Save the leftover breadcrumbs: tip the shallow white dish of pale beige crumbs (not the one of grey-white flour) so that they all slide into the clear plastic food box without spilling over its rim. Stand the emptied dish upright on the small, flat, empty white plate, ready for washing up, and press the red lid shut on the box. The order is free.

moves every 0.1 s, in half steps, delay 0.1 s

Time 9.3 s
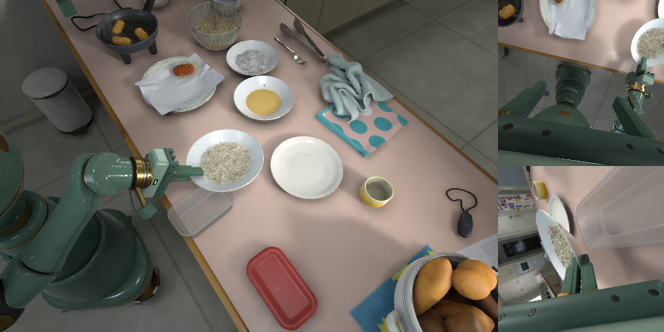C560 R477648332576557532452582469004e393639262 L423570380500600500558500418110e362523419

R517496411496490494500
R517494413496490494500
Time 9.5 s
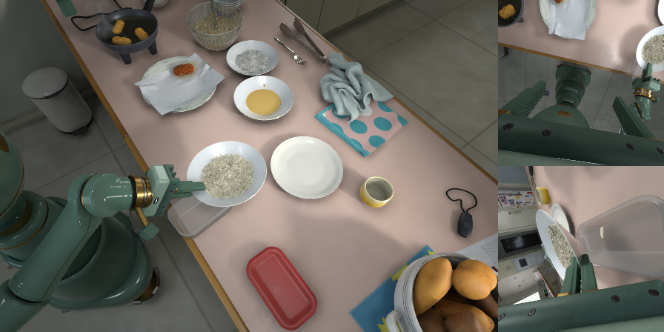C560 R479648322575556534454582466004e394634251 L423570379500600500558500418110e362523419

R517496413496490494500
R515496413496490496500
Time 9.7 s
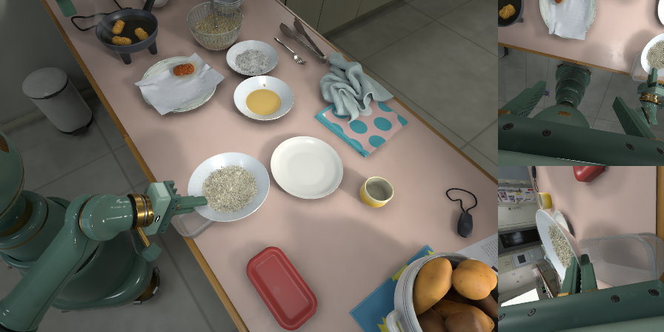C560 R481648313575556536457582463004e394629240 L423570380500600500558500418110e362523419

R515496413496490496500e503420416
R517496413496490494500e501416422
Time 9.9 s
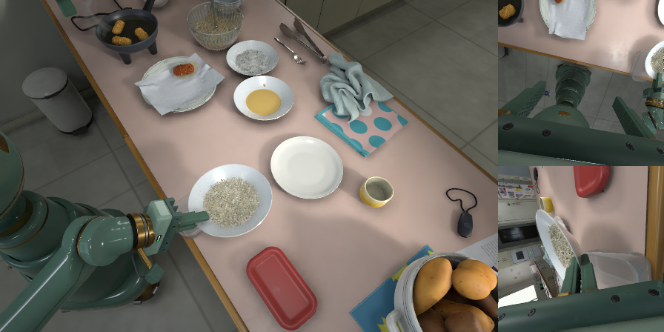C560 R482648304573556539459582460004e394622231 L423570380500600500558500418110e362523419

R517496415496490494500e498420436
R515496419496490496500e497426448
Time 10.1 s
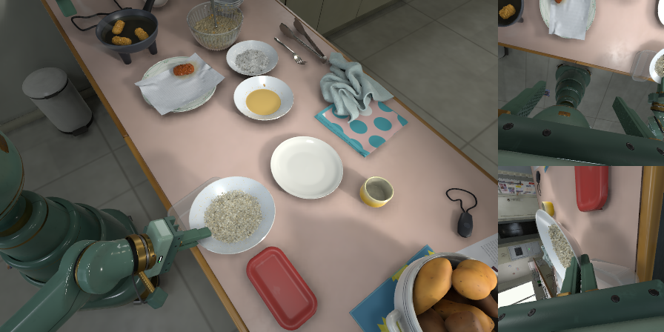C560 R484648295573555541462582456004e394612222 L423570379500600500558500418110e362523419

R512494439496494496500
R508496461498496496500
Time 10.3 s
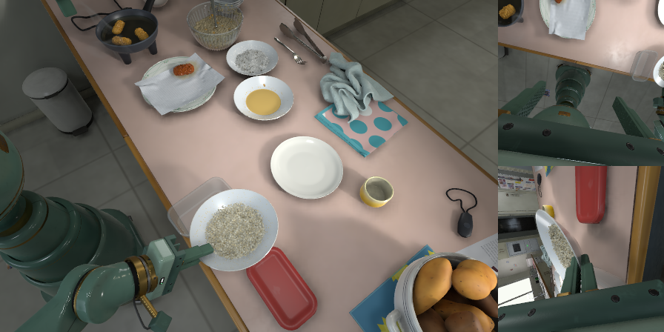C560 R485647287571556543464581454004e394604216 L423570379500600500558500418110e362523419

R503496482
hold
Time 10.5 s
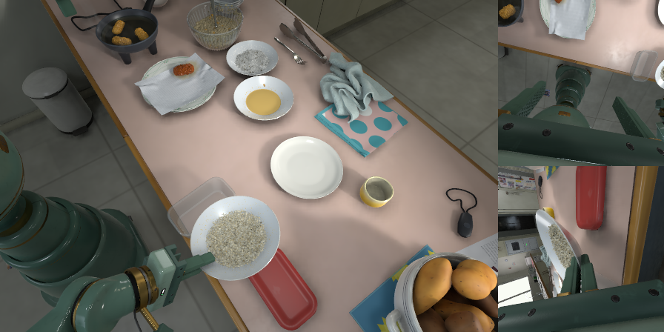C560 R486647283571555543466581452004e394600214 L423570379500600500558500418110e362523419

hold
hold
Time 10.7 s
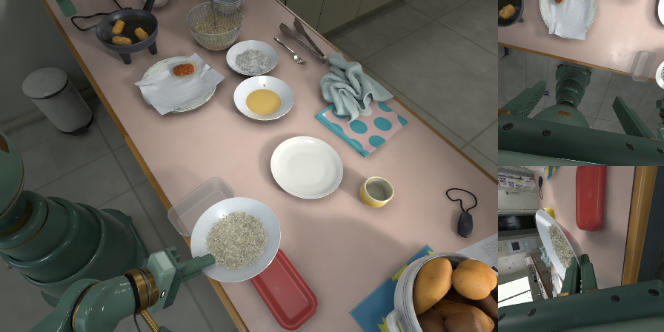C560 R486647283571556543466581452004e394599213 L423570380500600500558500418110e362523419

hold
hold
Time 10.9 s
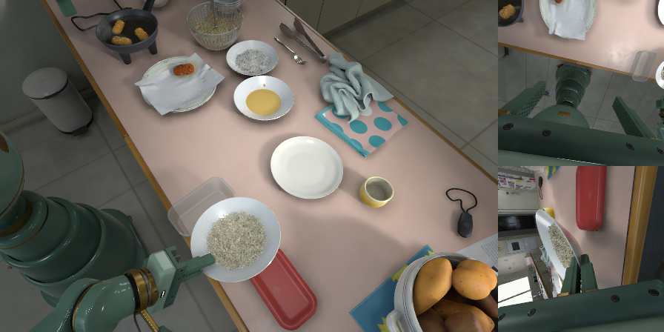C560 R486647283571556543466581452004e394599213 L423570379500600500558500418110e362523419

hold
R496496502498500496500
R494494504492500493500
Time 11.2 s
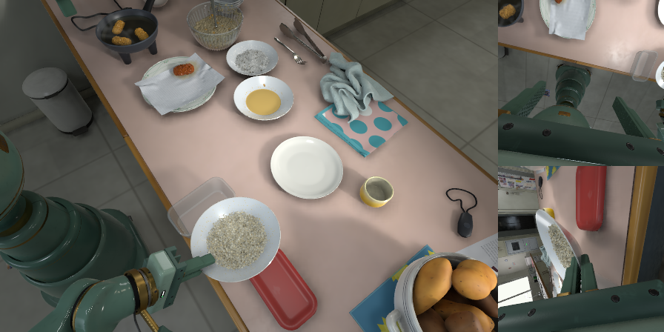C560 R486647283571556543465581452004e394599213 L423570379500600500558500418110e362523419

R491492509485498487500
R487490513479496481500
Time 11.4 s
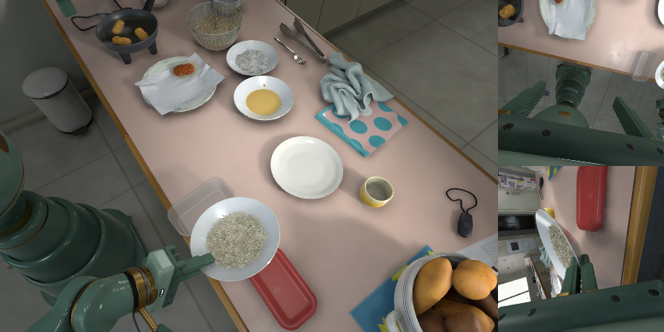C560 R486647284572556541467580450004e393601214 L423570379500600500558500418110e362523419

R485488515475496480500
R485488515475498480500
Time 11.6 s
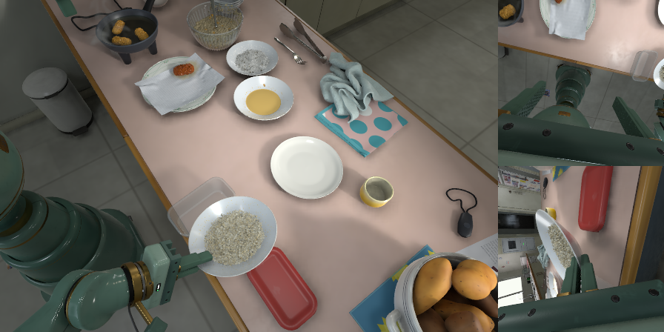C560 R485646285575554538472578443004e391604215 L423570379500600500558500418110e362523419

R487486513477498479500e485528519
R489486513479498479500
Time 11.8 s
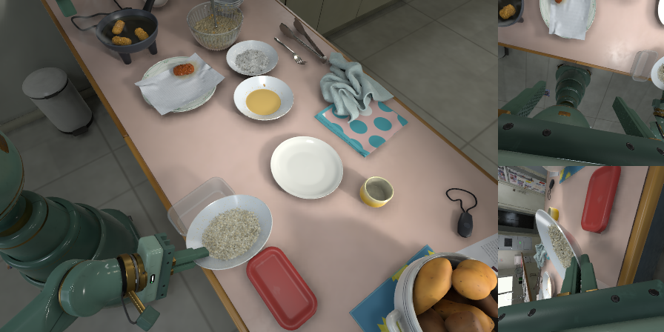C560 R483645286578553533478573436004e389608217 L423570379500600500558500418110e362523419

R491486511479500479500
R493486508481500481500
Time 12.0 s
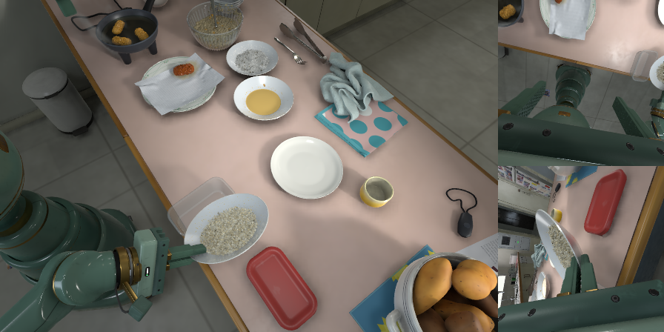C560 R482644288582550529483569429004e388610219 L423570379500600500558500418110e362523419

R493486508485500485500
R492488506489500487500
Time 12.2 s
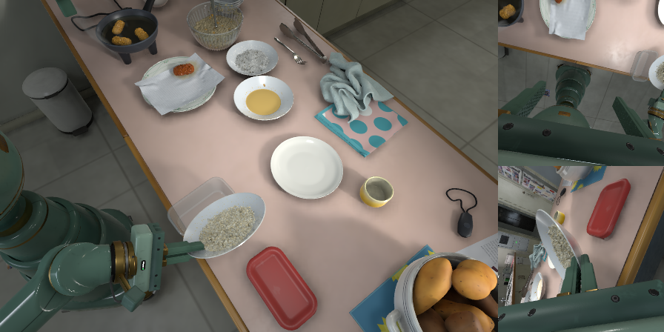C560 R482643288585546525487564424004e386614221 L423570379500600500558500418110e362523419

R494492506489500489500
R494492504489500489500
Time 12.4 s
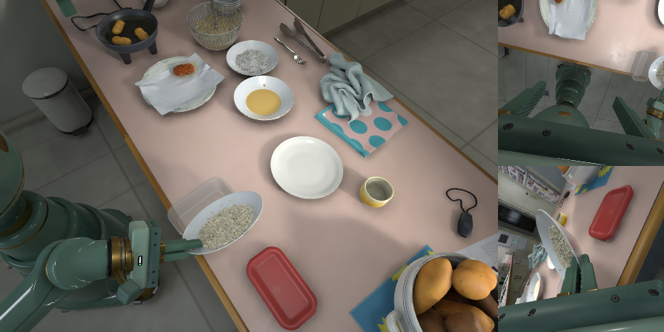C560 R481642289587544523490561421004e385615223 L423570380500600500558500418110e362523419

R494492506491500491500e498506506
R494492506491500491500e498506504
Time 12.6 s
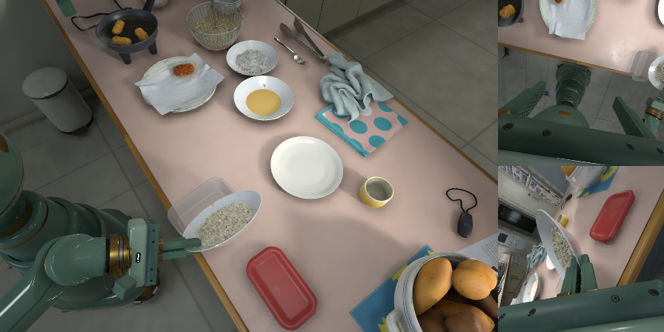C560 R480641290588542521492558419004e384617224 L423570379500600500558500418110e362523419

R494492506491500491500e497508508
R494492506491500489500e491512511
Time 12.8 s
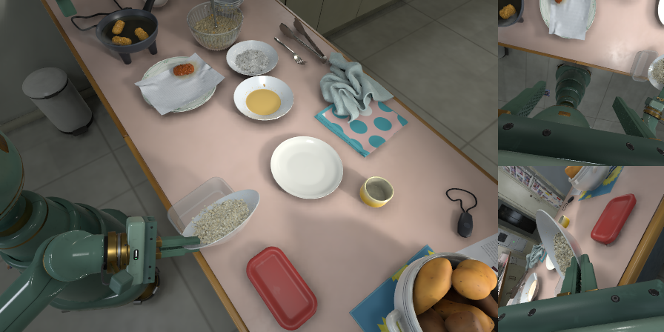C560 R480641290589540520494555417004e384617224 L423570380500600500558500418110e362523419

R494490504491500489500e491510511
R492492504491500491500e493508508
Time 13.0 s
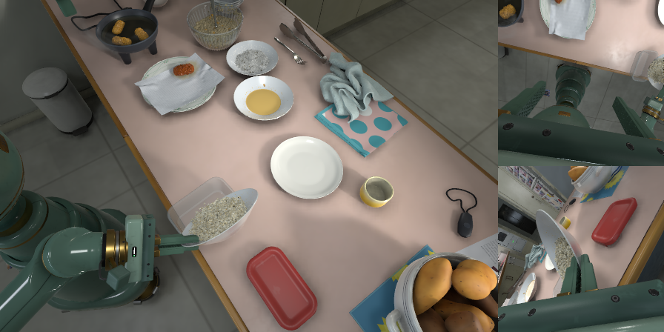C560 R480640291591538518496552415004e383618225 L423570379500600500558500418110e362523419

R494492506491500491500e493510510
R494492506491500491500e493512510
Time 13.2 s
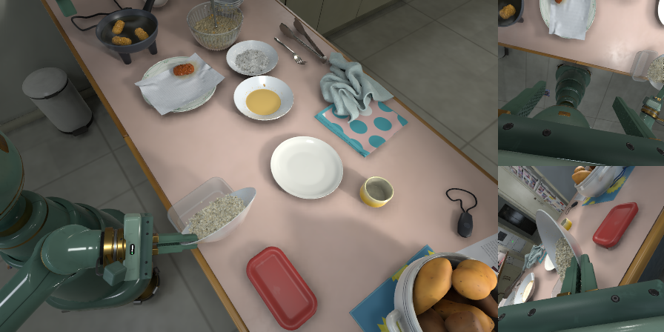C560 R479640291592535517497549413004e383619226 L423570380500600500558500418110e362523419

R494494506491500491500e493510510
R492492506491500491500
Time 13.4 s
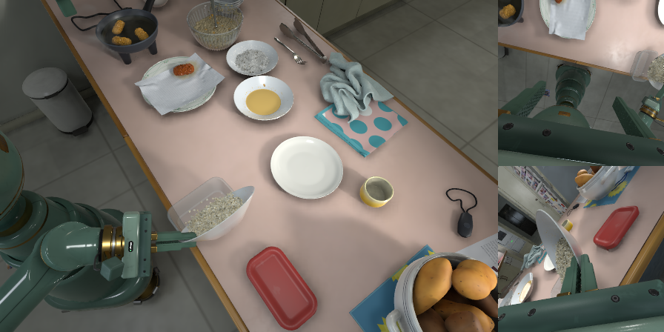C560 R478639292593533516498546411004e382620227 L423570379500600500558500418110e362523419

R492492506491500491500
R492492506491500491500
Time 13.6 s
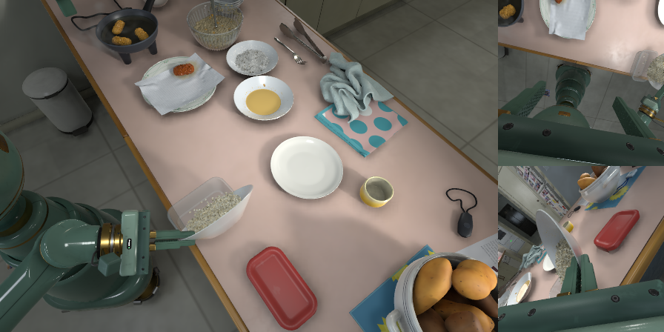C560 R478639293594531514500543410004e382621228 L423570380500600500558500418110e362523419

R494492506491500489500
R494492506491498489500
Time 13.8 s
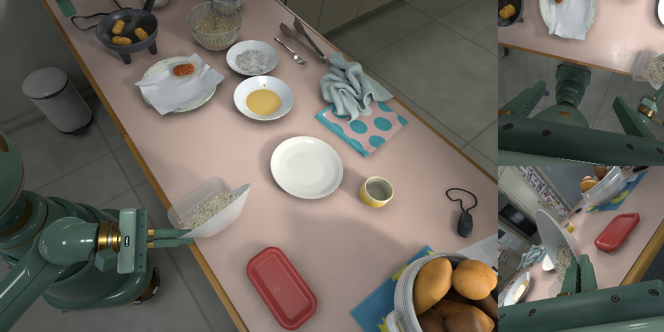C560 R477638293595529513501540408004e381622229 L423570379500600500558500418110e362523419

R494494506491500491500
R492492506491500491500
